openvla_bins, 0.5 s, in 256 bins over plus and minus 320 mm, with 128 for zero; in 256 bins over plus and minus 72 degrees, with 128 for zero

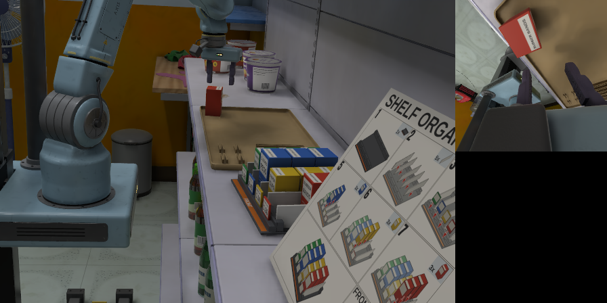R -43 -199 1550, -5 95 31, 96 13 -23, 50. Base. Camera 413, 6 -95 -31

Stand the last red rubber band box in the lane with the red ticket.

123 123 143 129 112 124 177 128 128 128
